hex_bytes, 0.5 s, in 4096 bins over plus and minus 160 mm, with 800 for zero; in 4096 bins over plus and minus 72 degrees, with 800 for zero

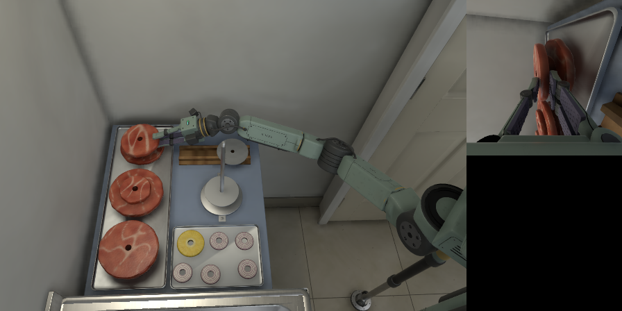R -207 1016 722, -94 32 -7, 32 95 3, 18. Base. Camera 1089, 4 84 54, 100 -4 0

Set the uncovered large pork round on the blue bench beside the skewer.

80366B79B800800800E87800800800
